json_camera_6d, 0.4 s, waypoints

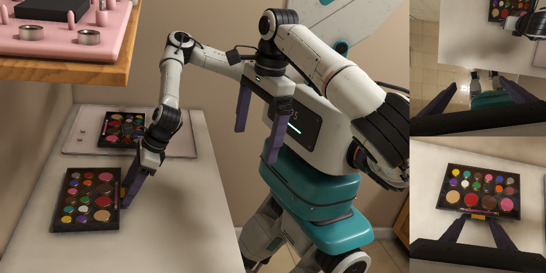R -223 158 1017, -49 79 36, -18 -50 85, 70. L 113 11 808, -11 87 49, -40 -49 78, 128. Base. Camera 683, 11 -87 -49
{"right": {"position": [-0.223, 0.158, 1.017], "rotation": [-0.856, -0.347, -0.383, -0.178, -0.498, 0.849], "gripper": 0.070}, "left": {"position": [0.113, 0.011, 0.808], "rotation": [-0.911, 0.104, -0.399, -0.396, -0.489, 0.778], "gripper": 0.128}, "base": [0.000, 0.000, 0.000]}

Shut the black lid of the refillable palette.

{"right": {"position": [-0.208, 0.125, 1.000], "rotation": [-0.847, -0.360, -0.391, -0.179, -0.499, 0.848], "gripper": 0.070}, "left": {"position": [0.113, 0.012, 0.808], "rotation": [-0.911, 0.104, -0.399, -0.396, -0.489, 0.778], "gripper": 0.128}, "base": [0.000, 0.000, 0.000]}
